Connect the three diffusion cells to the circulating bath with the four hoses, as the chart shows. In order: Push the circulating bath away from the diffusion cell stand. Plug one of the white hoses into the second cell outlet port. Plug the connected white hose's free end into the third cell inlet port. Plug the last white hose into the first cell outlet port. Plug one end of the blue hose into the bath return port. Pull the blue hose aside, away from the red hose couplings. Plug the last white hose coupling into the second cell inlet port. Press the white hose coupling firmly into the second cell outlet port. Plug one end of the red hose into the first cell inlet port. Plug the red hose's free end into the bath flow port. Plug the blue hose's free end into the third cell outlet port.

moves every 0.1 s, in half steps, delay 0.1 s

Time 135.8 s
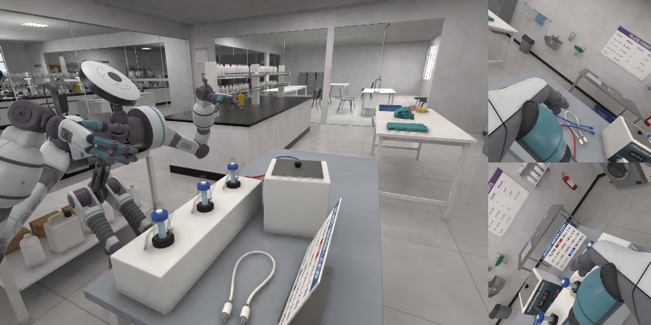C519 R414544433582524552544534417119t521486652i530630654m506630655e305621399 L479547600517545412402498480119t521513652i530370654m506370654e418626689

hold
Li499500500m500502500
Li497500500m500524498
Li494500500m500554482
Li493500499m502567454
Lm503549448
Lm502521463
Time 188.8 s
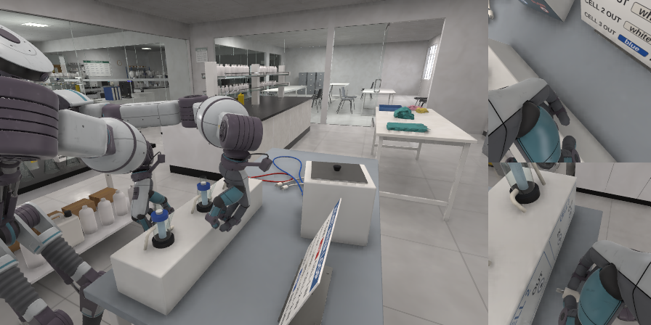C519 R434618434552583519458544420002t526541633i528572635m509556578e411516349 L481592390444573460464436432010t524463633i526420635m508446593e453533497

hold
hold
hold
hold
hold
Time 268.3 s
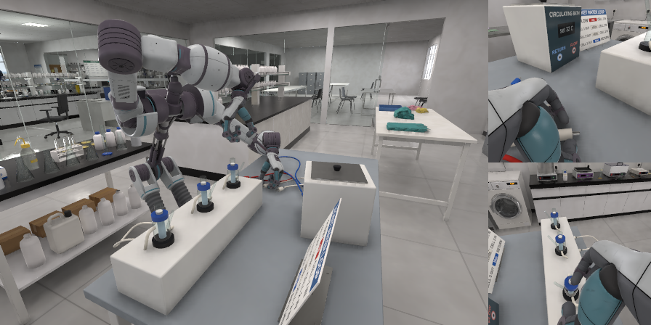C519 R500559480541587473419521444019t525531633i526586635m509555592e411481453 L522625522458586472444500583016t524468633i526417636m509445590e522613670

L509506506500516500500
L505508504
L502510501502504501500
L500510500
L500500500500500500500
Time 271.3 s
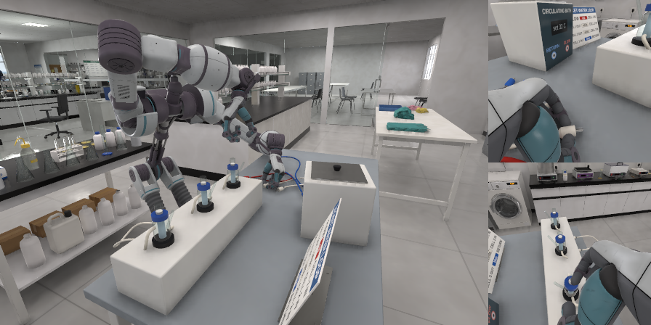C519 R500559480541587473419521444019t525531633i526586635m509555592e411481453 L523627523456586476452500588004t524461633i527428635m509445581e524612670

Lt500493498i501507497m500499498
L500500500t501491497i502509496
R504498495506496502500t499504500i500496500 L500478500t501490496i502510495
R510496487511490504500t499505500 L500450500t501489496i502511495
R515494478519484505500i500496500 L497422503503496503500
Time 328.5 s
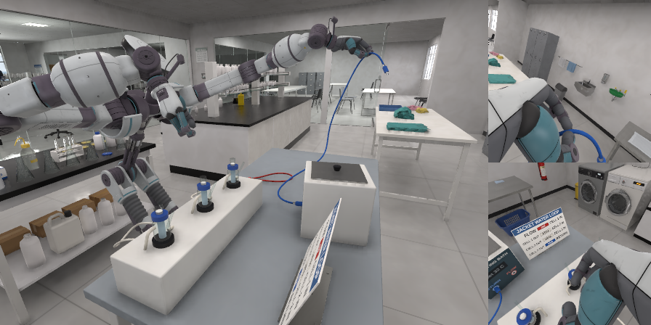C519 R459544453547584529513526404018t524531633i525585635m508554593e326523426 L643484565558559444423518439000t525456634i528433636m509445583e509499650

hold
hold
hold
hold
hold
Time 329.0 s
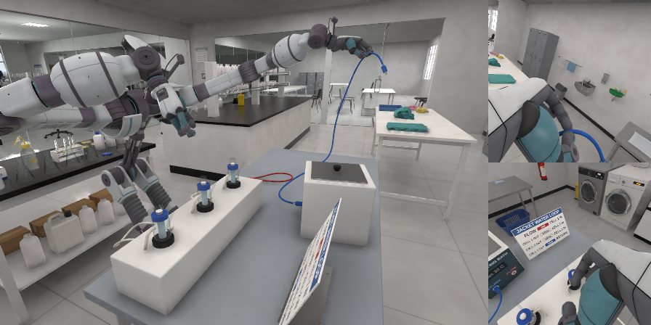C519 R459544453547584529513526404018t524531633i525585635m508554593e326523426 L643484565558559444423518439000t525456634i528433636m509445583e509499650

hold
hold
hold
hold
hold
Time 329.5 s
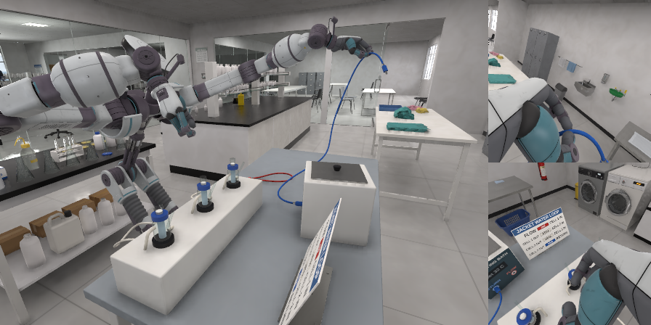C519 R459544453547584529513526404018t524531633i525585635m508554593e326523426 L643484565558559444423518439000t525456634i528433636m509445583e509499650

hold
hold
hold
hold
hold
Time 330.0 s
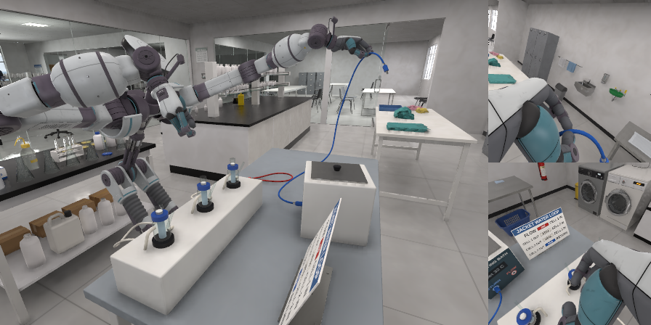C519 R459544453547584529513526404018t524531633i525585635m508554593e326523426 L643484565558559444423518439000t525456634i528433636m509445583e509499650

hold
hold
hold
hold
hold
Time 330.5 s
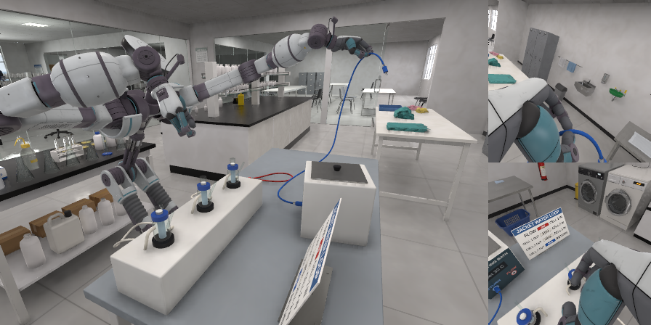C519 R459544453547584529513526404018t524531633i525585635m508554593e326523426 L643484565558559444423518439000t525456634i528433636m509445583e509499650

hold
hold
hold
hold
hold
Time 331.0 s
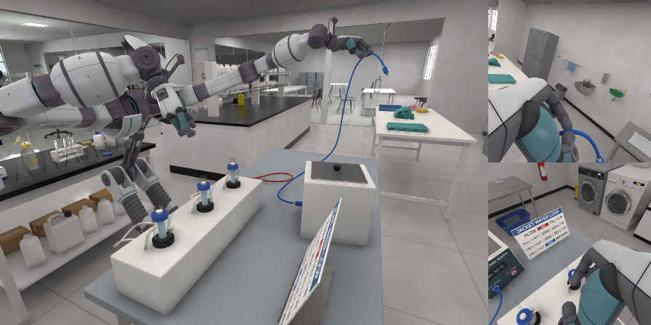C519 R459544453547584529513526404018t524531633i525585635m508554593e326523426 L643484565558559444423518439000t525456634i528433636m509445583e509499650

hold
hold
hold
hold
hold
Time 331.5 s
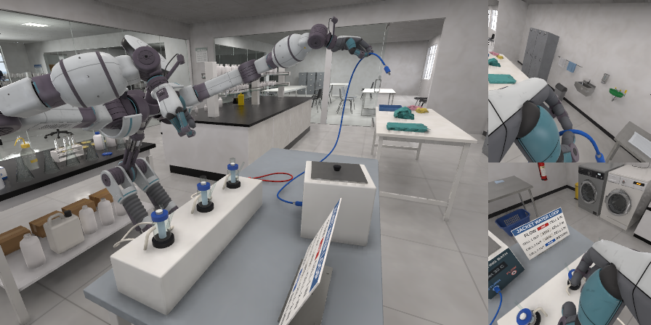C519 R459544453547584529513526404018t524531633i525585635m508554593e326523426 L643484565558559444423518439000t525456634i528433636m509445583e509499650

hold
hold
hold
hold
hold
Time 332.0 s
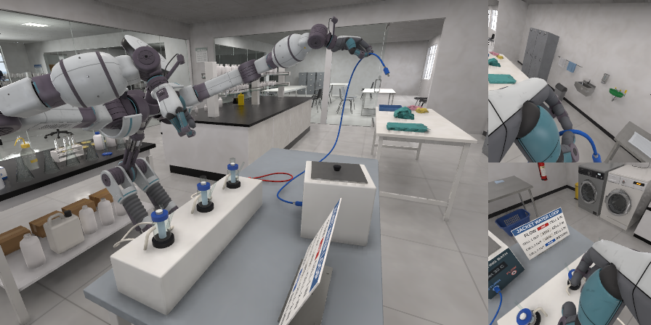C519 R459544453547584529513526404018t524531633i525585635m508554593e326523426 L643484565558559444423518439000t525456634i528433636m509445583e509499650

hold
hold
hold
hold
hold
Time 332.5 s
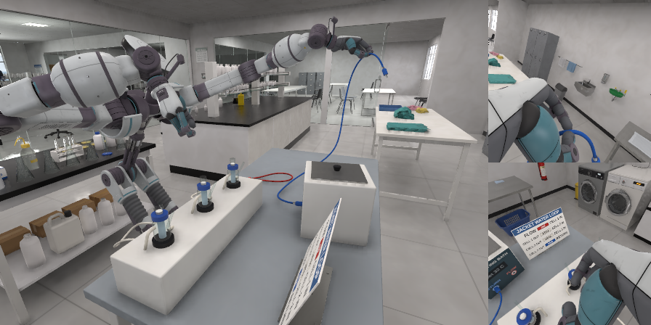C519 R459544453547584529513526404018t524531633i525585635m508554593e326523426 L643484565558559444423518439000t525456634i528433636m509445583e509499650

hold
hold
hold
hold
hold
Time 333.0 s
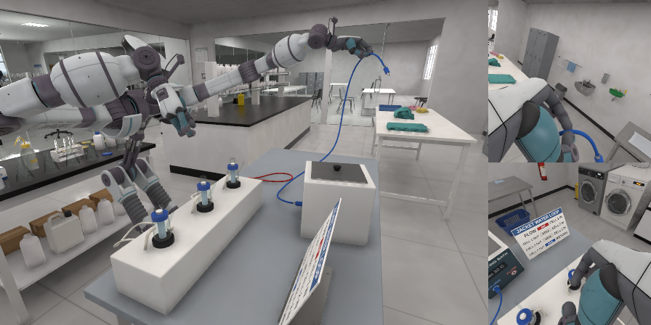C519 R459544453547584529513526404018t524531633i525585635m508554593e326523426 L643484565558559444423518439000t525456634i528433636m509445583e509499650

hold
hold
hold
hold
hold
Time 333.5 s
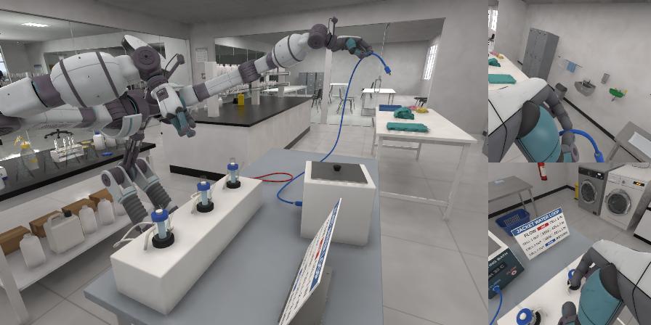C519 R459544453547584529513526404018t524531633i525585635m508554593e326523426 L643484565558559444423518439000t525456634i528433636m509445583e509499650

hold
hold
hold
hold
hold
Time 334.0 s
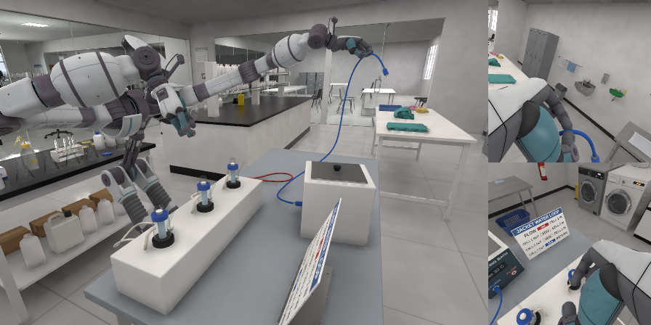C519 R459544453547584529513526404018t524531633i525585635m508554593e326523426 L643484565558559444423518439000t525456634i528433636m509445583e509499650

hold
hold
hold
hold
hold
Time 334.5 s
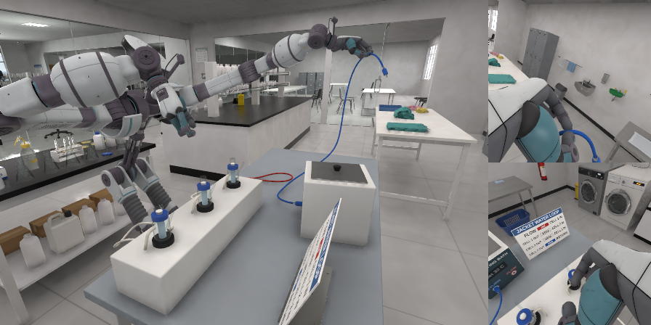C519 R459544453547584529513526404018t524531633i525585635m508554593e326523426 L643484565558559444423518439000t525456634i528433636m509445583e509499650

hold
hold
hold
hold
hold
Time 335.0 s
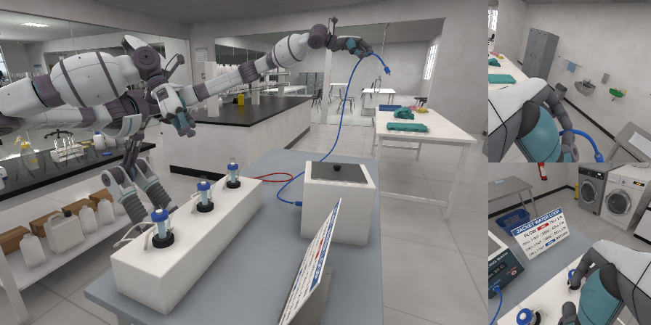C519 R459544453547584529513526404018t524531633i525585635m508554593e326523426 L643484565558559444423518439000t525456634i528433636m509445583e509499650

hold
hold
hold
hold
hold
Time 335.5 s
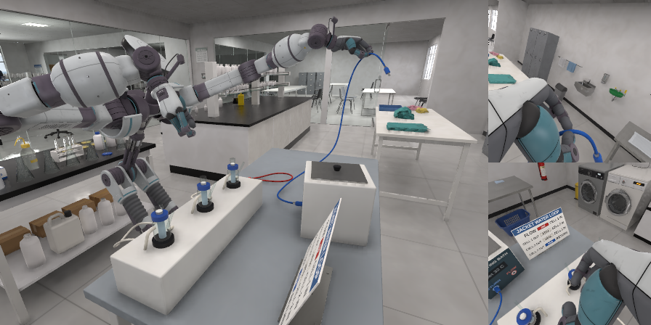C519 R459544453547584529513526404018t524531633i525585635m508554593e326523426 L643484565558559444423518439000t525456634i528433636m509445583e509499650

hold
L503522510504502501500
L505548519508502501500
L509576532512504503500i501505498
L509588536514506501500i501504498
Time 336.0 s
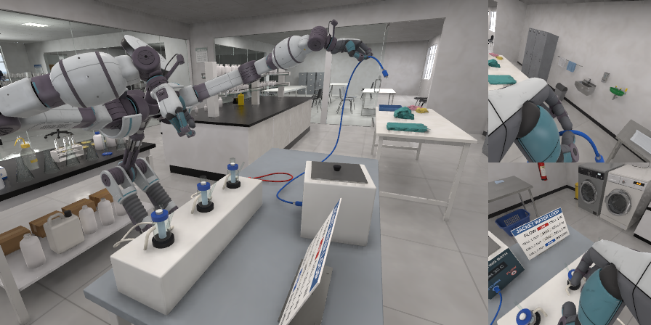C519 R458544452547583529513526404018t524531633i525585635m508554593e326523426 L643489567558561445422520440000t525456634i528433636m509445583e509500653

L511592539516506502500
L509594536516506502500e502528537
L509594536516506502500
L508594535518506503500
L509594538517504505500
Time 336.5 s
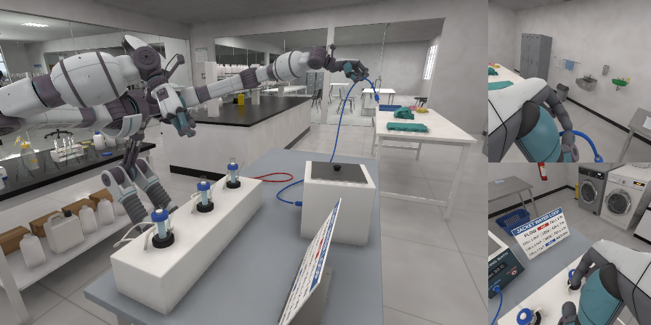C519 R459544453547584529513526404018t524531633i525585635m508554593e326523426 L645513577554569452419527447000t525456634i528433636m509445583e510509663

L509594536516506504500
L506594539516506504500
L499594540516508504500
L485588544513508505500e491520546
L470584544512510507500
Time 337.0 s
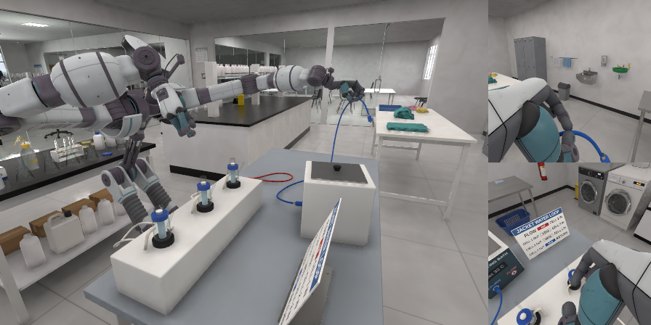C519 R459544453547584529513526404018t524531633i525585635m508554593e326523426 L646541588549578461415531457000t525456634i528433636m509445583e509519674

L454574546509510510500i500505498
L443570546508512512500t500495498m500500499
L436560548506514513500i501506497m500500498
L432556546504514512500t500494497m500499497
L428554547504512512500t500493497i501507497
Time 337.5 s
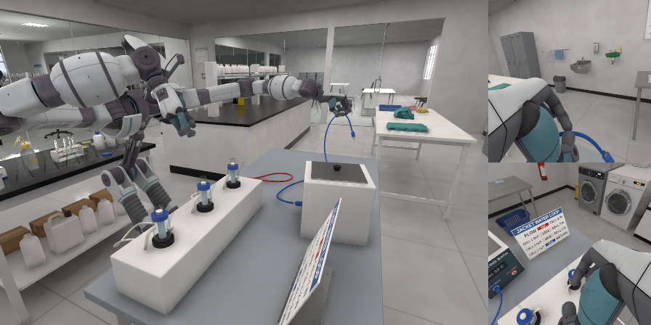C519 R459544453547583529513526404018t524531633i525585635m508554593e326523426 L632560600538584463409527468000t525456634i528433636m509445581e502524693

L427554544503512514500i501507496e459514572
L427554544503514514500m500500499e458512567
L426554542503514514500
L423554536503514514500t500493497
L420550529504514512500
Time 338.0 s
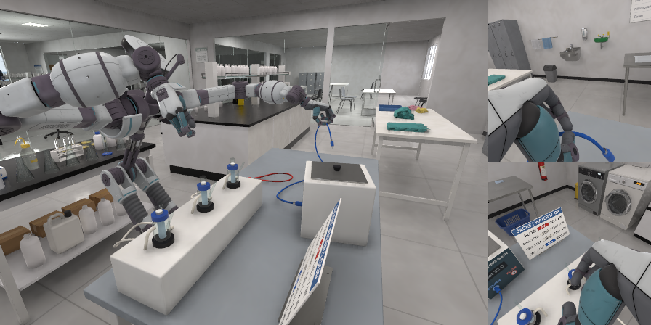C519 R459544453547583529513526404018t524531633i525585635m508554593e326523426 L612575611525589462404518479000t525455634i528433636m509444579e491529711

L414548518504514512500
L410544510502514512500
L408540500502514512500e461510538
L406538493502512512500
L406536487500512511500
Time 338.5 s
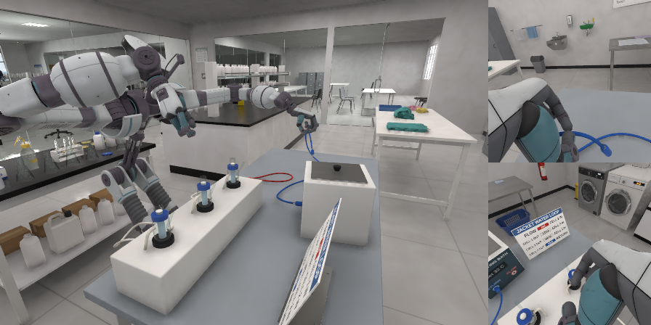C519 R459544453547584529513526404018t524531633i525585635m508554593e326523426 L591586615514591462401510490000t525455634i528433636m509444579e482533721

L408540487500512511500
L413546492500512511500
L419556498501512509500
L433572506502510507500
L450584517502508507500
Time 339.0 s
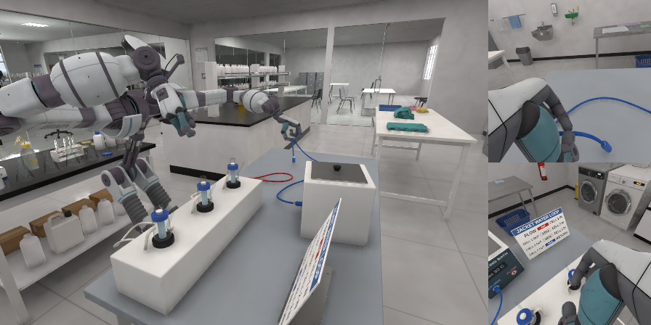C519 R459544453547584529513526404018t524531633i525585635m508554593e326523426 L567598612503592462400503500000t525455634i528433636m509444579e474537729

L473592526t500495498i501505498
L488592532t500496498i501503498
L497582529m500501502e495504507
L499564523m500501503e497502501
L500544517i501505498
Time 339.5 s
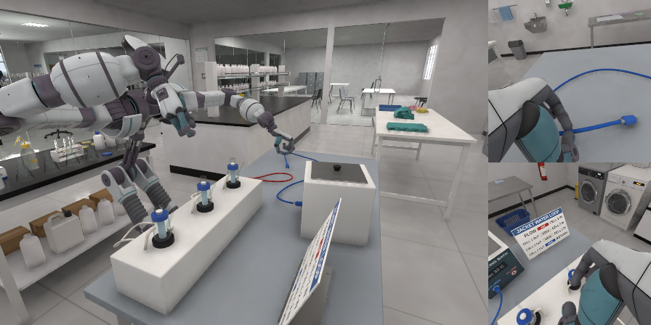C519 R459544453547584529513526404018t524531633i525585635m508554593e326523426 L560622619498593462400500504000t525455634i528433636m509445580e470541732

L499534514i500504498
L502518507
hold
L500500500m500500501
hold
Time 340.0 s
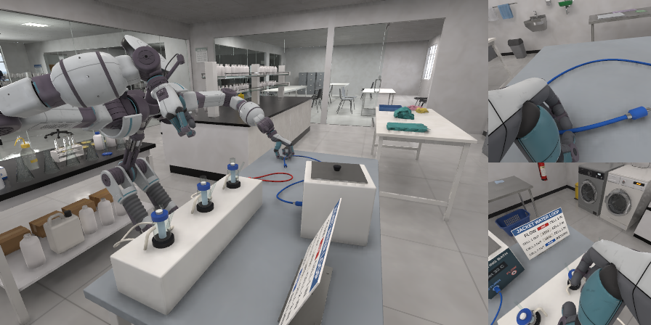C519 R459544453547584529513526404018t524531633i525585635m508554593e326523426 L560627621498593462400500503000t525456634i527433636m509445582e470542732

hold
hold
hold
L499500502
hold
hold
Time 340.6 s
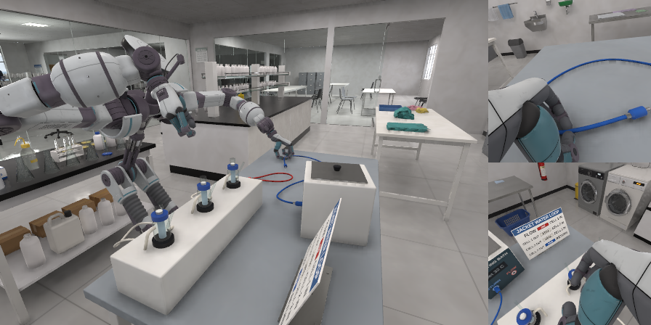C519 R459544453547584529513526404018t524531633i525585635m508554593e326523426 L559627622498593462400500503000t525456634i527433636m509445583e469542732

hold
Lt500497499i501503499m500500501
Lt500502499i500496499m500501504
Lt499509501i498488499m500500506
Lt500510500i498486499m500499508
Lt500508500m500500507
Lt500505500
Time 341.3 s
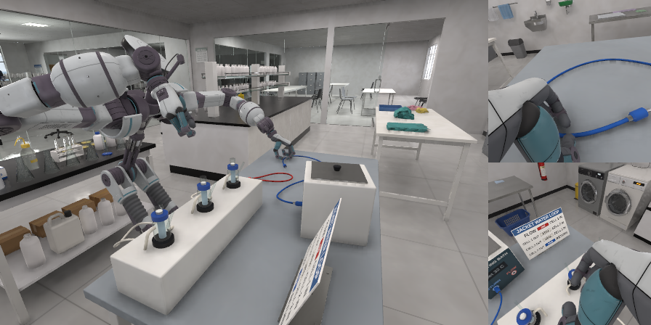C519 R459544453547584529513526404018t524531633i525585635m508554593e326523426 L559627622498593462400500503010t524464634i526420635m509445590e469542732

hold
Lt500501500
Lt500499500
Lt500499500
hold
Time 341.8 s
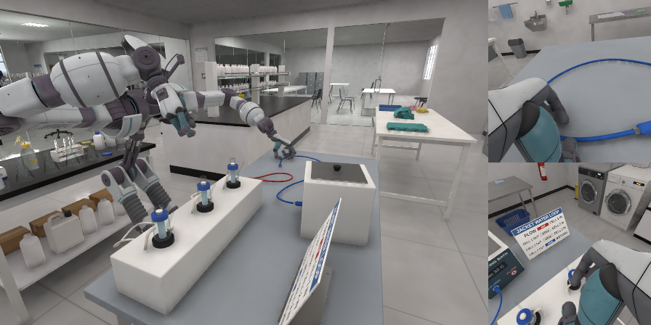C519 R459544453547584529513526404018t524531633i525585635m508554593e326523426 L559627622498593462400500503014t524466633i526418635m509446593e469542732

hold
L501486498
L499460497
L494438483
L483430455500502500500
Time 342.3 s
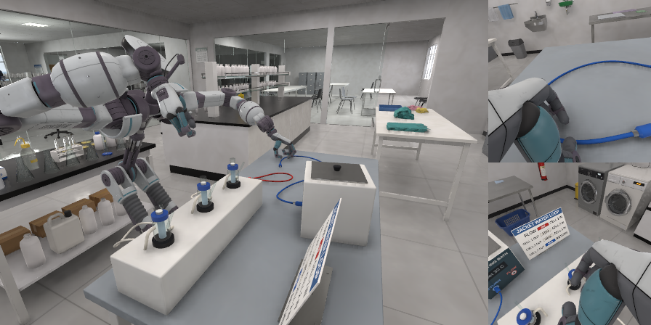C519 R459544453547584529513526404018t524531633i525585635m508554593e326523426 L559622621499593462400500503013t524465633i526418635m509446593e468541733

L474442425500506500500
L468464406500508500500
L466482396499508502500e554484455
L464492395499508502500e560480446
L464494395500510500500
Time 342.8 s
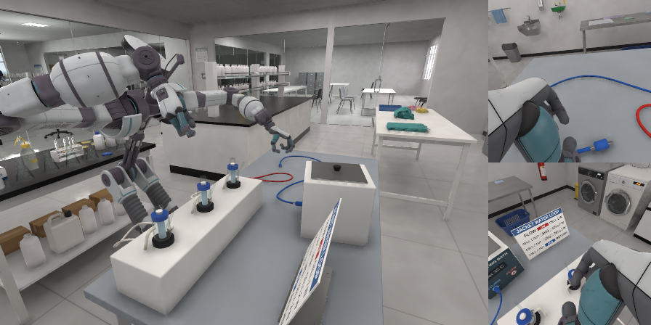C519 R459544453547584529513526404018t524531633i525585635m508554593e326523426 L552611600496592462400499509013t524465633i526418635m509446593e480537724

L464496395500510500500
L463494393497508501500
L463494393497508501500e558486430
L462496395500510500500e557486421
Re500502500 L464494395500510500500e554488418
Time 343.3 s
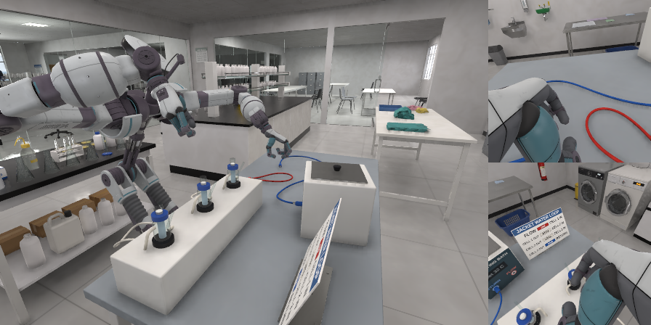C519 R459544453547584529513526404018t524531633i525585635m508554593e326522426 L542610572493592462401499517013t524465633i526418635m509446593e495535705

L462496395498508499500e552490417
L462498395498508499500
L465488394498508499500
L464494395499508502500
L462496395497508501500e537494405
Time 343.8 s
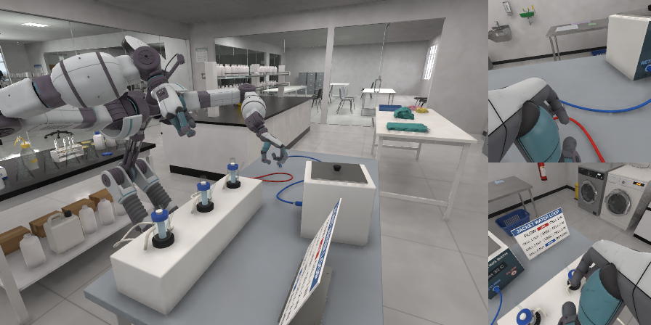C519 R459544453547584529513526404018t524531633i525585635m508554593e326523426 L532608545490592462403499524013t524465633i526418635m509446593e508533682

L462496395498510499500e533492405
L462494395498510499500e528494401
L462496395498508499500e524500400
L464494400498508499500e519502402
L469496410498508499500e514502415
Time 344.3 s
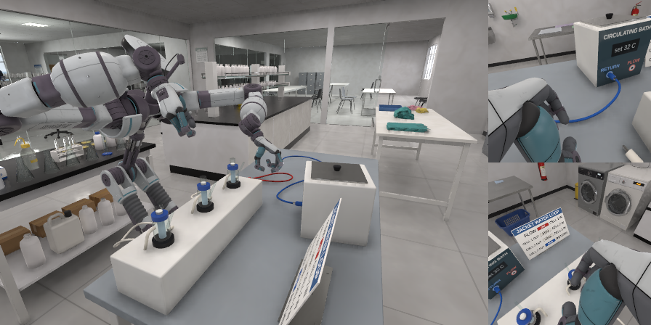C519 R459544453547584529513526404018t524531633i525585635m508554593e326523426 L524607520487592462405499531013t524465633i526418635m509446593e514532661

L475496428498506499500e508498430
L480496447498504499500
L489498468
L494500487
hold
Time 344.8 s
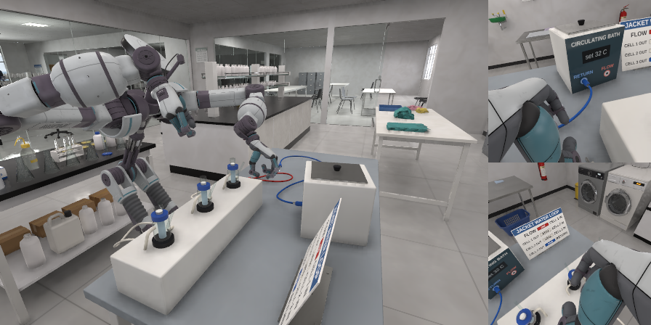C519 R459544453547584529513526404018t524531633i525585635m508554593e326523426 L517607502485592462407500536013t524465633i526418635m509446593e516532644

hold
hold
L492512488
L482522476
L476528469
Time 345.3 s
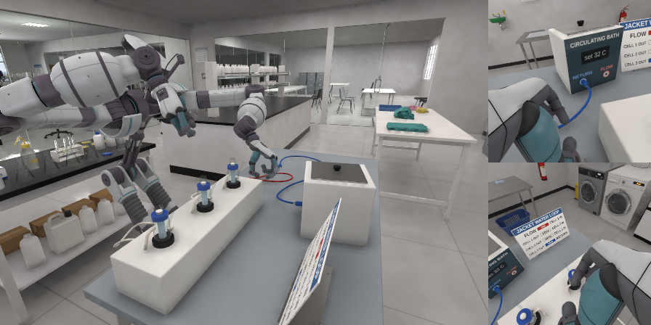C519 R459544453547584529513526404018t524531633i525585635m508554593e326523426 L517607502486591462407500536013t524465633i526418635m509446593e516532643

L478528470
L477530472500502500500
L478530474
L481534477
L486540482
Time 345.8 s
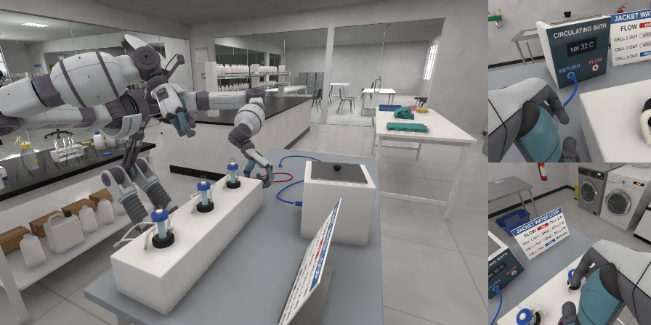C519 R459544453547584529513526404018t524531633i525585635m508554593e326523426 L510615493485591462407500537013t524465633i526418635m509446593e517539633

L494544489e499524480
L497546497e500524494
L504538512e501520509
L508524523
L512512535
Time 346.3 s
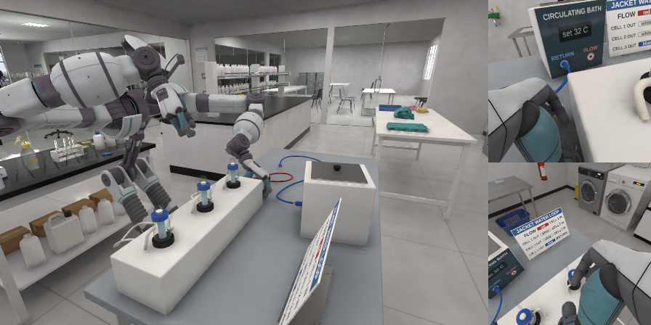C519 R459544452547584529513526404018t524531633i525585635m508554593e326523426 L509625492485591462407500537013t524465633i526418635m509446593e517544631

L514506542
L517502545
L517502543
L514502540t499501500
L512502535e499490536
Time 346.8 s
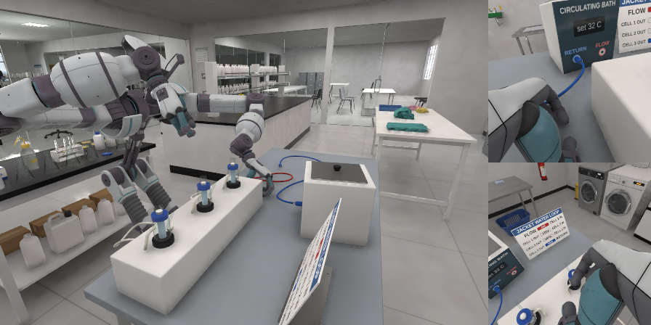C519 R459544453547584529513526404018t524531633i525585635m508554593e326523426 L513627503485591462407500536013t525466633i526418635m509446593e517545644

L507500520e499490519
hold
hold
hold
Lt499499499
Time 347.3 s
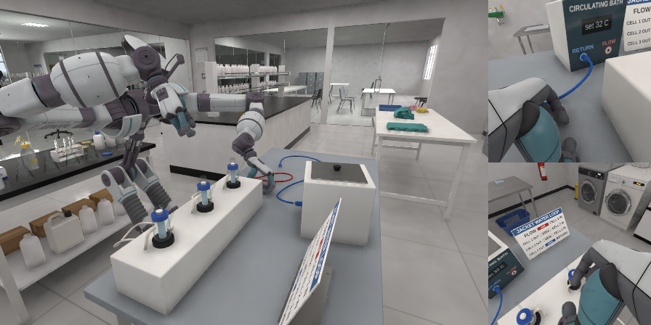C519 R459544453547584529513526404018t524531633i525585635m508554593e326523426 L514627507485591462407500537014t524466633i526418635m509446593e516544646

hold
hold
hold
hold
R511510521498500499500 L502474501t500498500i500502500
